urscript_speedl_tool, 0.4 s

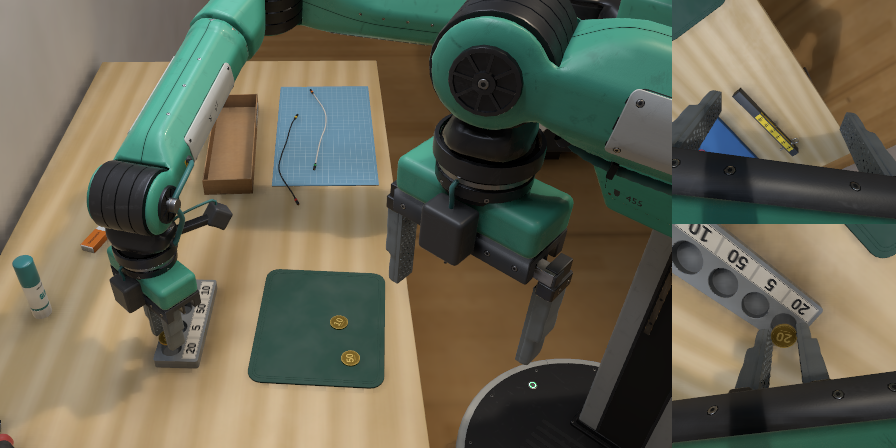R -207 643 560, 1 100 0, 72 -1 -70, 23. L 98 384 364, 0 100 0, 72 0 -69, 110. Camera 688, 0 64 77, 100 0 0

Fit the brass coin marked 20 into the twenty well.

speedl(in_tool([0.001, -0.002, 0.038, 0.00, 0.00, 0.00]), a=5) # right
rq_move(210) # right
speedl(in_tool([0.000, 0.000, 0.000, 0.00, 0.00, 0.00]), a=5) # left
rq_move(0) # left
